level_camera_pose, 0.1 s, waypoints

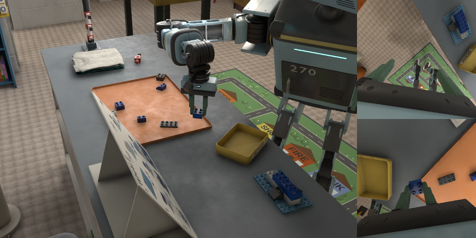R 66 675 1081, 0 100 0, -98 0 22, 30. L 541 545 874, 0 100 0, -89 0 46, 110. Base. Camera 780, 0 55 84, 100 0 0
R517669520500600500402500522030 L635636468500600500411500546110 B500500500

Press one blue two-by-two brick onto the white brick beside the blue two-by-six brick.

R542669495501600500400501492000
